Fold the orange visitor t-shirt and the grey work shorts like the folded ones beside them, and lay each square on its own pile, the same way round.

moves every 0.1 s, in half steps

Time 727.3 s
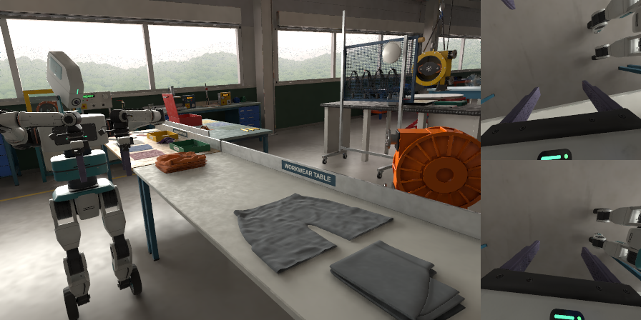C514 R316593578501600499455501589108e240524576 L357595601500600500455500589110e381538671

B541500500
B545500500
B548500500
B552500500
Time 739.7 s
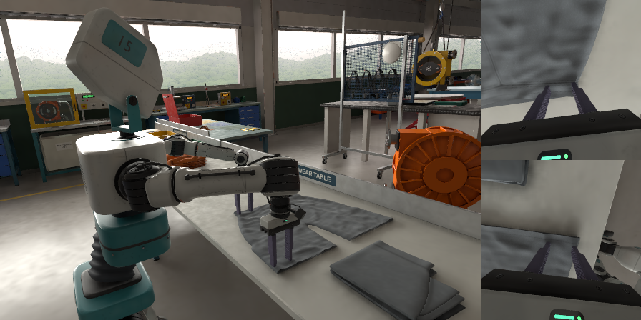C514 R522647478500600500414500449054e513548411 L494647583500600500414501449054e420563587

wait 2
L502502500
R500502500 L502504500
R500504500 L500508500
R500504500 L500508500
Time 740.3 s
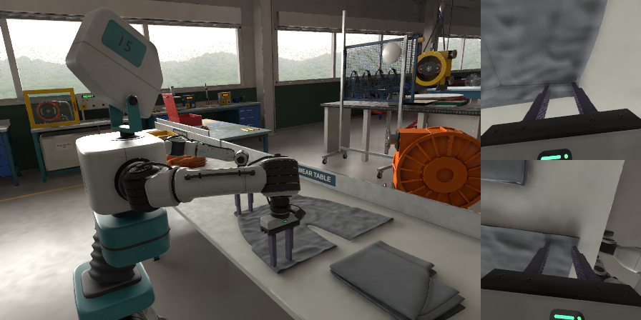C514 R522647478500600500414500449054e513549411 L494648583500600500414501449054e420563587

R500504500 L500508500
R500504500 L500506500
R500504500 L500508500
R500504500
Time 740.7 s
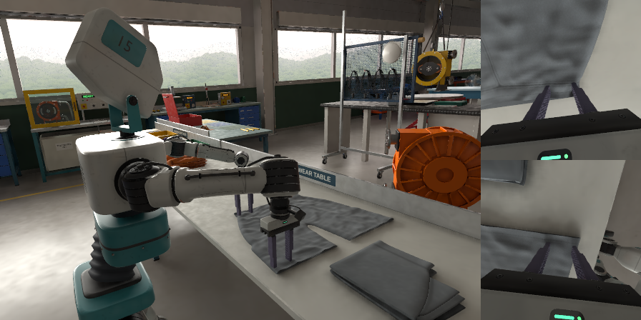C514 R522648478500600500414500449054e513549411 L494649583500600500414501449054e420564586

R500504500 L498508500
R500506500
hold
hold
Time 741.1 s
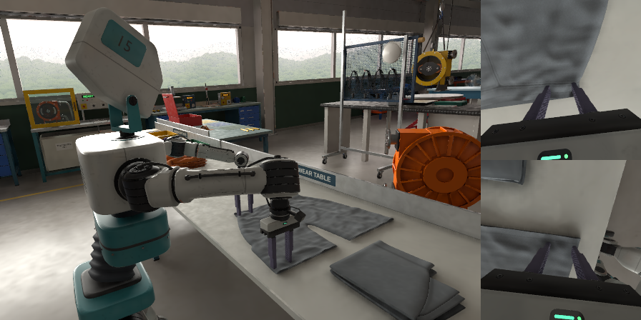C514 R521649478500600500414500449054e513549411 L494649583501600501414501449054e420564586

R502504500500500500494 L500508500500500500494
R504504501 L502508500
R505504503498500500490 L503508503500500500490
R505506503 L505508503
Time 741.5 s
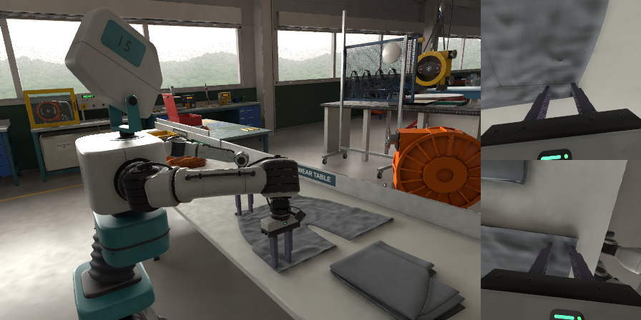C514 R522649479500600499414500449044e513550412 L494649583501600500414501449044e421564586

R505506503500500500494 L505510503500498500490
R505506503 L505508503500498500494
R506506501500500502495 L505510505500500500490
R508506502 L505510505
